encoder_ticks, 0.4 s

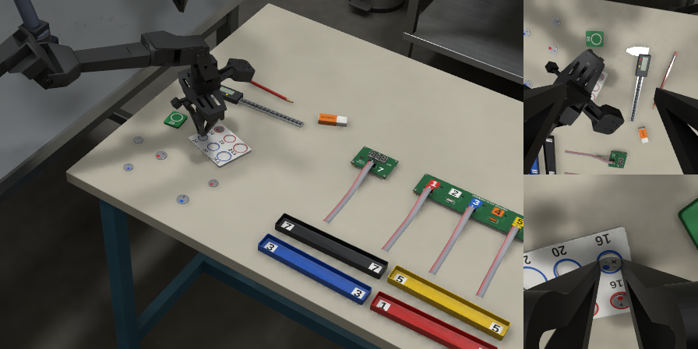R joints 55 59 41 0 77 0, 400 16 828, 3 4 -100, -82 57 -1, 15. L joints 54 22 59 0 97 54, 334 88 1078, 2 -4 -100, 0 100 -4, 66. Camera 1097 -1150 2010, -31 65 -69, 88 47 4
2676,2715,2517,2044,2927,2050,15,2664,2294,2725,2052,3147,2663,66

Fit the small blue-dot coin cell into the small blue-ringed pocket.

2676,2725,2516,2039,2921,2050,14,2664,2294,2725,2052,3147,2663,66
